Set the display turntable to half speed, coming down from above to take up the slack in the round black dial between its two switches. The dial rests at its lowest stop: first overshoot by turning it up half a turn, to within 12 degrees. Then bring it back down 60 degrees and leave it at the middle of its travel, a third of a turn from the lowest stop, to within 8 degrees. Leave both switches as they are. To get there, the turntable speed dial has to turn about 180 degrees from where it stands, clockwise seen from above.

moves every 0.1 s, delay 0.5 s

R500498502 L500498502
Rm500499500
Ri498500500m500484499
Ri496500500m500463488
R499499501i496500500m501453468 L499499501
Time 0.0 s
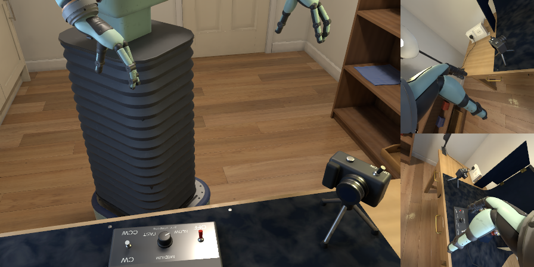C535 R455575406500600500582500442080t513490603i518589604m503590605e391474435 L551568441500600500418500558081t513510603i518411604m503411605e545506527

Ri497500500m502464463
Rm501484473
Rm501496488
Rm500499494
Rm500500496
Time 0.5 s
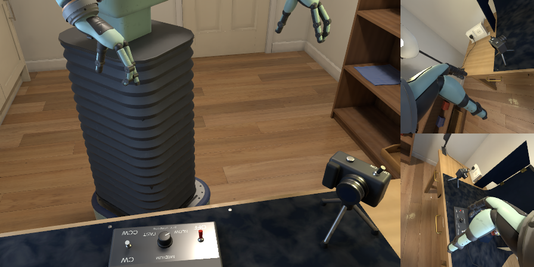C535 R455575406500600500582500442073t513490603i515589604m503562599e392474435 L551568441500600500418500558081t513510603i518411604m503411605e545506527

R500498501m500500497
R502497497498498500500
R506497491495496499500e495508491
R510496484492494498500e490515484
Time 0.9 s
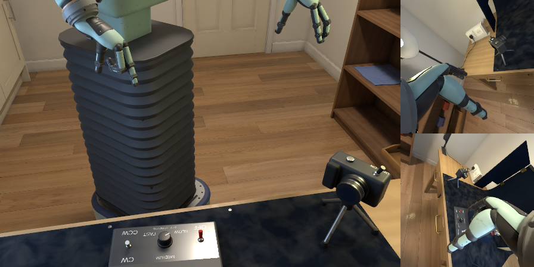C535 R455575406500600500582500442061t513490603i513589604m505537566e391474435 L551568441500600500418500558081t513510603i518411604m503411605e545506527

R513496478490492498500e489520480
R516495472487491499500e488526476
R517496467485490500500e486533472
R516497463484490501500e485540470 L500498502
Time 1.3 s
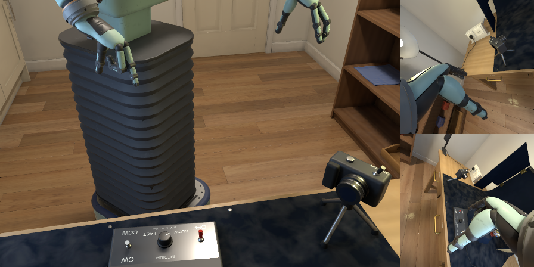C535 R456574404500600498583499444061t513489603i513589604m505537563e392474435 L551568441500600500418500558081t513510603i518411604m503411605e545506527

R514499460484490503500e485547470
R511502458484491505500e487554471
R508507458486491506500e490560474
R505514461488490509500
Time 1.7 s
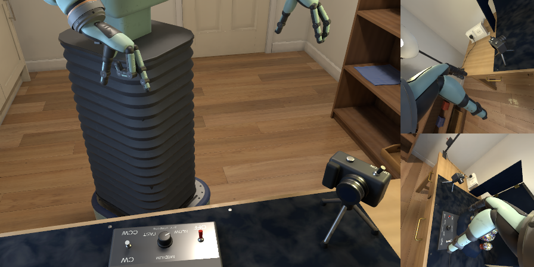C535 R462573392503598482589489456061t513489603i513589604m505537562e387482427 L551568441500600500418500558081t513510603i518411604m503411605e545506527

R501522466491489511500e496567482
R499529473495487511500e502568487
R498536480499485510500e505569493
R499541488501483509500e509567498
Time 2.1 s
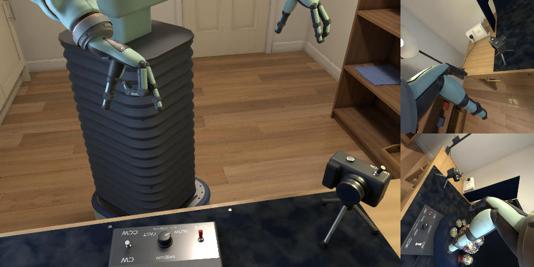C535 R468574373501592461595487473061t513489603i513589604m505537562e381501414 L551568441500600500418500558081t513510603i518411604m503411605e545506527

R501544497502481507500e513564503
R504545505504479505500e515559507
R506542510504479502500e517551509
R507539514504480499500e516544511
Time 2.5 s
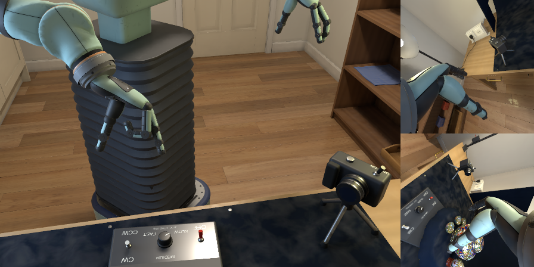C535 R468586358495588452600501492061t513489603i513589604m505537562e379529406 L551568441500600500418500558081t513510603i518411604m503411605e545506527

R508534516503481497500e516536512
R508527517502484496500e514529511
R507520515502488496500e512522509
R505514511501492497500e509516507
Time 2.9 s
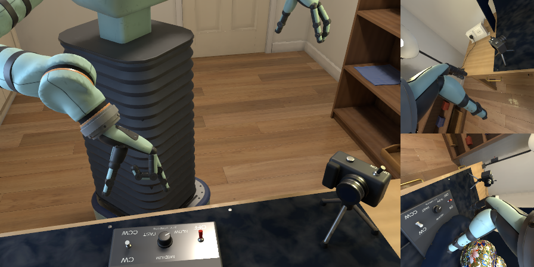C535 R469606357501590457597509522061t513489603i513589604m505537562e384557407 L551568441500600500418500558081t513510603i518411604m503411605e545506527

R504506507500496498500
R501501503
hold
R499497501500500500500
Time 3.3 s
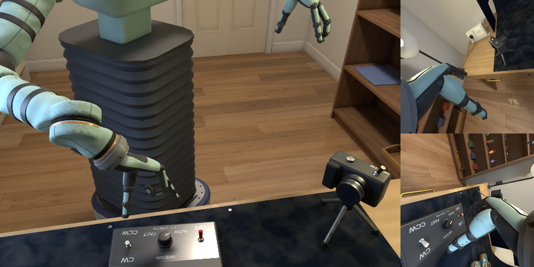C535 R473621364517592463588503547061t513489603i513589604m505537562e390573412 L551568441500600500418500558081t513510603i518411604m503411605e545506527

hold
R500499501t500503501i500497501
R500501498t500509501i500492501
R499503496t500511501i500489501
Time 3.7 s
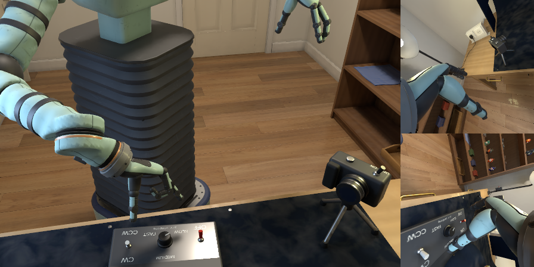C535 R475624366521591465585500552061t513489603i513589604m505537562e392577415 L551568441500600500418500558081t513510603i518411604m503411605e545506527

R500505496t500512500i500487500
R501506497t500511500i500488500
R502506498t500512500i500487500
R503506497t500503500i500498500
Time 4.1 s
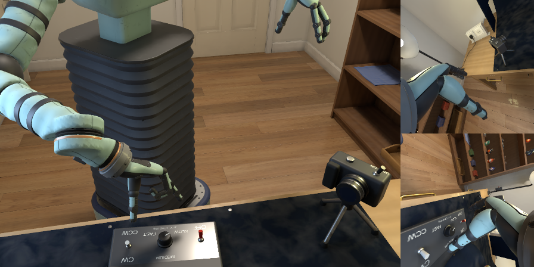C535 R475624366521591465585500552058t513491604i513587604m505537562e392577414 L551568441500600500418500558081t513510603i518411604m503411605e545506527

R503507497t500506500i500495500m500500499
R502507497t500501500m501500500
R502507497t500503500i500495500m500500501
R502507497t500504500m500500501
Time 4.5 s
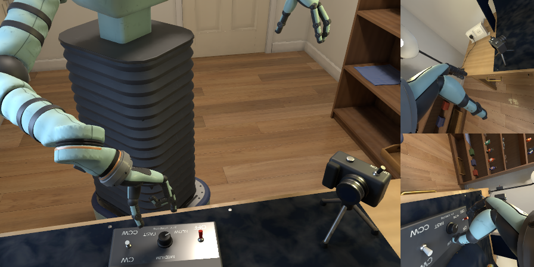C535 R475628363521591466585500552036t513505605i513571605m505537562e395578414 L551568441500600500418500558081t513510603i518411604m503411605e545506527

R502506497t500501500i499500500
R502505497t500505499i500495499m500500499
R502505497t500502500i500499500
R502505498t500504500i500496500
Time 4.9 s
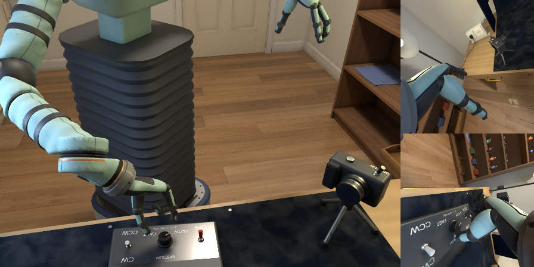C535 R476631361521591466585500552027t513511605i513565605m506537562e398580414 L551568441500600500418500558081t513510603i518411604m503411605e545506527

R501504500t500508499i500493499m500500498
R500503501t500504500i500496500m500500501
Rt500508500i500496500m500500501
Rt500502501i500498501
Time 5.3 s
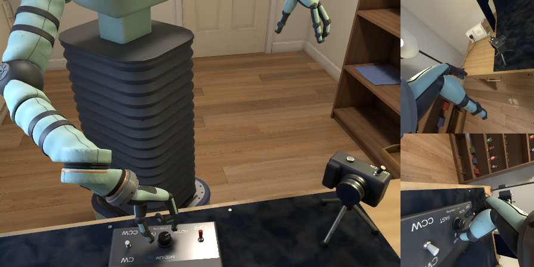C535 R477635359521591466585500552022t513515604i513562605m505537562e402581414 L551568441500600500418500558081t513510603i518411604m503411605e545506527

Rt500503500i500497500
Rt500501500i500499500
Rt500507498i501494498m500500499
Rt501512497i502489497m500500497
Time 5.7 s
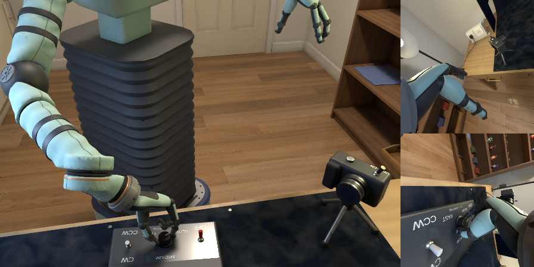C535 R478638359521591465585500552014t513520604i513557605m505536562e405582415 L551568441500600500418500558081t513510603i518411604m503411605e545506527

Rt501513496i502488496
R500498502500501500500t501513496i502487496m500500497
R500498502500507500500m500500497
R500498502500514500500
R501498502501522500500m500500497
R501498502502528501500
R501498502503529501500
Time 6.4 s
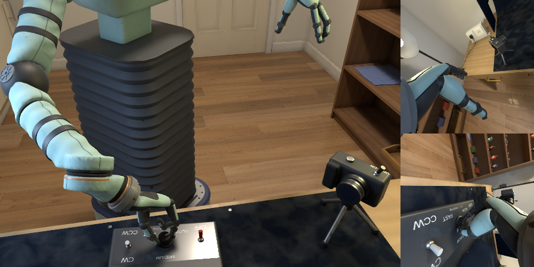C535 R478638359521591465585500552010t513523604i513555605m505537560e405582415 L551568441500600500418500558081t513510603i518411604m503411605e545506527

R501498501505529500500m500500498
R501498501506530499500e505509507
R501498501507530499500
R501498500508530498500t503513497m500501498
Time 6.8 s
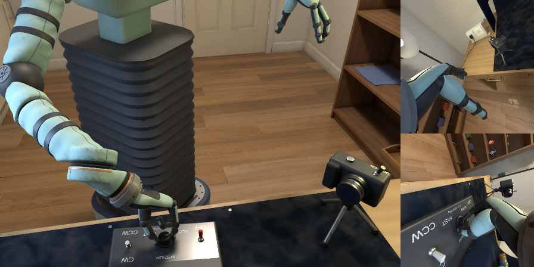C535 R478638359513592463594500533010t513523604i514555605m505537557e401583416 L551568441500600500418500558081t513510603i518411604m503411605e545506527

R501498500508529497500
R500498500508529496500
R500498500509529495500
R500498500509529493500
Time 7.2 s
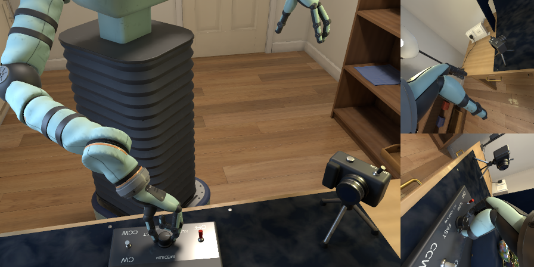C535 R478638359497595467599500489010t512523604i514555605m505537554e399585418 L551568441500600500418500558081t513510603i518411604m503411605e545506527

R499498500508529492500
R499498500507528492500
R499498501506528491500
R498498501505528490500
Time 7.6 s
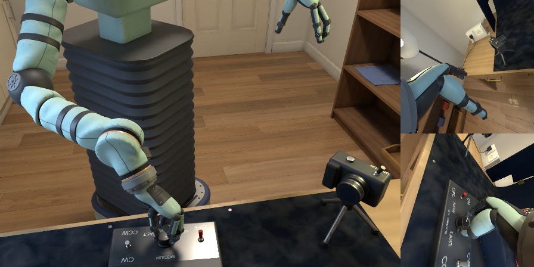C535 R478638358490598483585500447010t512524604i514555605m505538553e404589422 L551568441500600500418500558081t513510603i518411604m503411605e545506527

R498498501504528489500
R498499502502529489500
R499499502501529490500
R499499503500529490500
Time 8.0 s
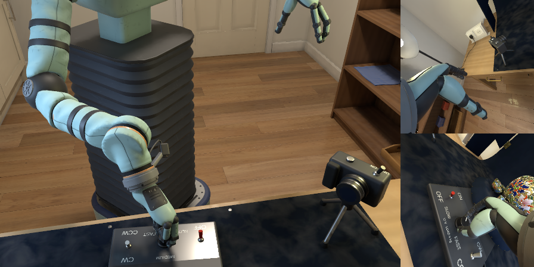C535 R478637358498600499555500417010t513523604i514555605m505538552e409594426 L551568441500600500418500558081t513510603i518411604m503411605e545506527

R499499503499529490500
R499499503498529491500t504514496i501488497
R500499503497530493500
R500499504497530494500e520501507
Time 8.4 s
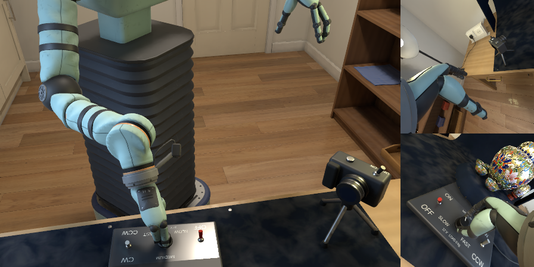C535 R478637358515599502515500401010t513523604i514555605m505538552e414599433 L551568441500600500418500558081t513510603i518411604m503411605e545506527

R501499504497530495500e513497497
R501499503497530496500e516494493
R502499503498530498500e521492492
R502499502498527499500
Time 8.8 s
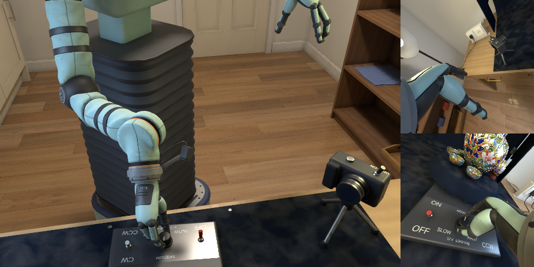C535 R477637358529595492472500404010t513523605i514555605m505538552e423603442 L551568441500600500418500558081t513510603i518411604m503411605e545506527

R502498502499522500500
R501498502500516500500
R501499501500510500500
R500499501500505500500
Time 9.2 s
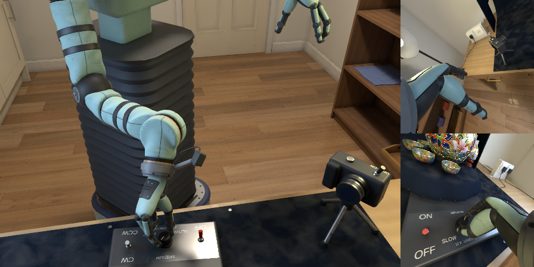C535 R477637359529592474432500426010t514523604i513555605m505538552e430603443 L551568441500600500418500558081t513510603i518411604m503411605e545506527

R500498501
hold
hold
R500499501500494500500
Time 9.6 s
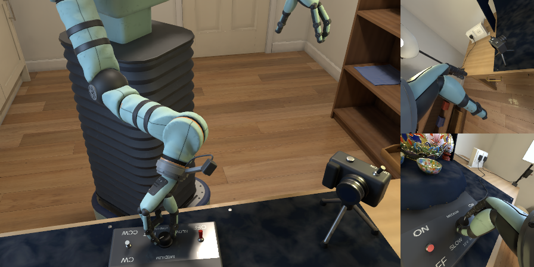C535 R478637359519591464412500453010t514524604i513555605m505538552e440600442 L551568441500600500418500558081t513510603i518411604m503411605e545506527

R499499501500488500500
R499498500501481500500e475506496
R499498499502476501500t501513496
R499498499502473501500
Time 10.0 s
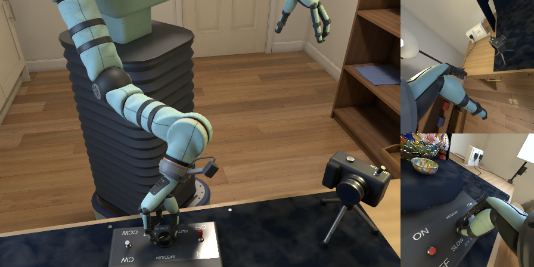C535 R478637359518591463410500457010t514524604i513555605m505538552e442599442 L551568441500600500418500558081t513510603i518411604m503411605e545506527

R499498499502473502500
R500498499502473503500
R500498499503473504500e472495484
R500498500503473505500
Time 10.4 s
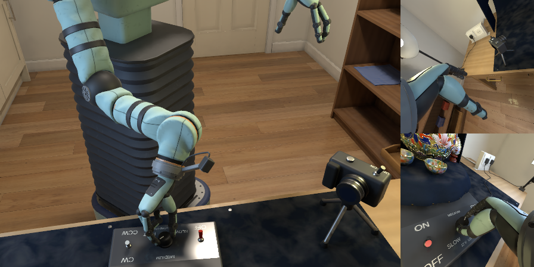C535 R477637359524592469421500438010t514524604i513555605m505538552e435601442 L551568441500600500418500558081t513510603i518411604m503411605e545506527

R500498500502474506500
R501498500502477506500
R501498500502481506500
R501498500501486504500
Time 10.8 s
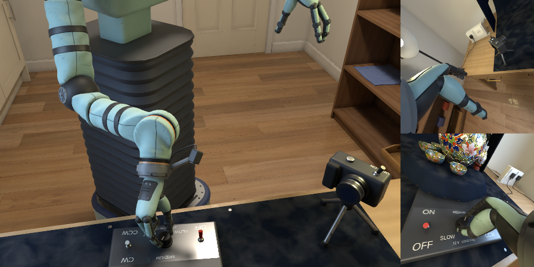C535 R477637359530594483452499412010t514524604i513555605m505538552e422602439 L551568441500600500418500558081t513510603i518411604m503411605e545506527

R500498501500491503500
R500498501
hold
hold
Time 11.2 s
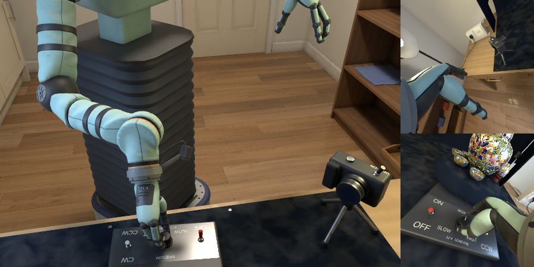C535 R477637359524597496487500401010t514524604i513555605m505538552e412599432 L551568441500600500418500558081t513510603i518411604m503411605e545506527

Rt501506498i501493498
Rt499500500i500499500
R500497501t500499500i500501500
Rt500499500i500502500
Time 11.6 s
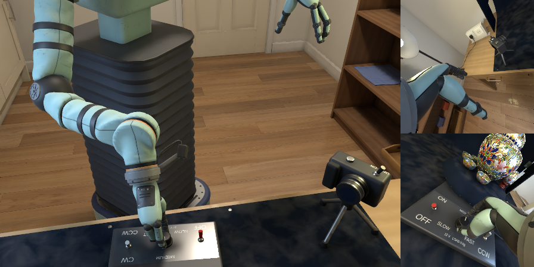C535 R477637358521598499498500400010t514523604i513555605m505538552e410597429 L551568441500600500418500558081t513510603i518411604m503411605e545506527

R500497501t500498500i500502500
R500495501t500498500i500503500
R499487502t500494500i500506500m500499504
R498478504m500500505e497497496
R495465511t499496500m500500506
R490455518m500500505
R486459525m500500504
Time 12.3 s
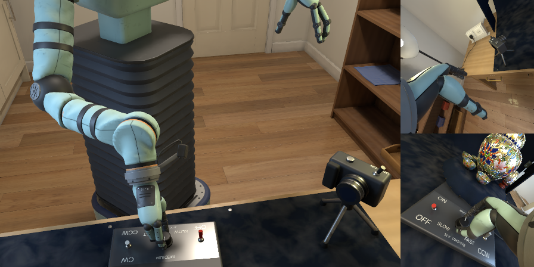C535 R478637358521598499498500400014t514521604i513557606m505538552e410597429 L551568441500600500418500558081t513510603i518411604m503411605e545506527

R484468529m500499503
R486478526
R489486520e493503508
R494493511m500500501
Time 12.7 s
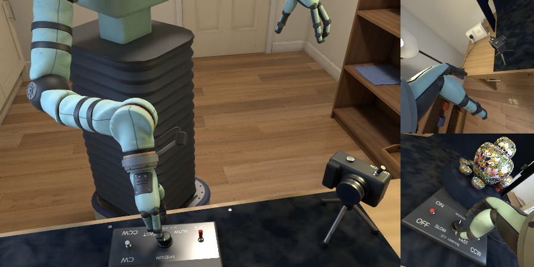C535 R477628360521598499498500400021t513516604i513563606m505537557e408596429 L551568441500600500418500558081t513510603i518411604m503411605e545506527

R498497504
hold
hold
hold
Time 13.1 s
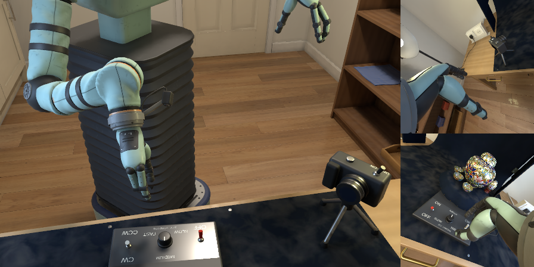C535 R470614371521598499498499400022t513515604i513563606m505536562e404599434 L551568441500600500418500558081t513510603i518411604m503411605e545506527

hold
R499497502
R499497503
R500497503
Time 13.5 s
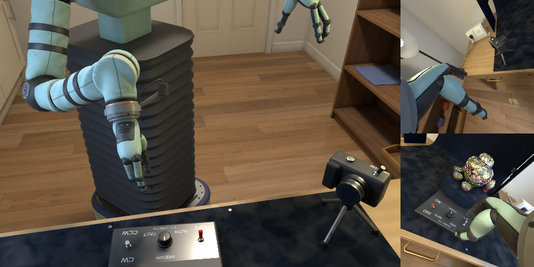C535 R469612374521598499498500400022t513515604i513563606m505536562e403599435 L551568441500600500418500558081t513510603i518411604m503411605e545506527

hold
hold
hold
hold
hold
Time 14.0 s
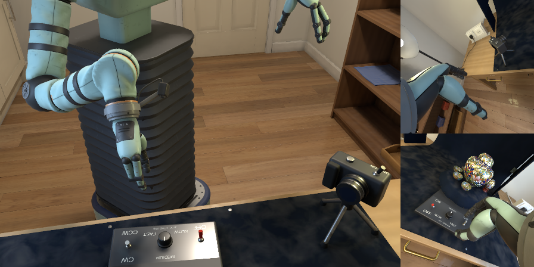C535 R469612374521598499498500400022t513515604i513563606m505536562e403600436 L551568441500600500418500558081t513510603i518411604m503411605e545506527

hold
hold
hold
hold
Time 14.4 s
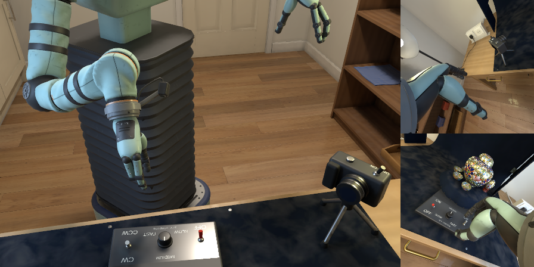C535 R469612374521598499498500400022t513515604i513563606m505536562e403600436 L551568441500600500418500558081t513510603i518411604m503411605e545506527

hold
hold
hold
hold
